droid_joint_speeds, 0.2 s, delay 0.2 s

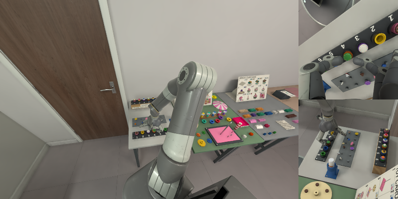R joints 63 31 38 132 -48 34 -34, 402 -190 46, -1 0 -100, 85 52 0, 25, tips 0 -26 158, 30 124 158, 0 23 160, -30 120 161. Torso joints 748. Camera 11 111 825, 64 -41 -66, -54 -84 0

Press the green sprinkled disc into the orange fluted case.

[-0.02, 0.01, -0.02, 0.00, -0.01, -0.02, 0.02, 0.92, 0.000, 0.010, 0.000, 0.000, 0.000, 0.000, 0.000, -0.013, 0.000, 0.000, 0.000, 0.000, 0.000]
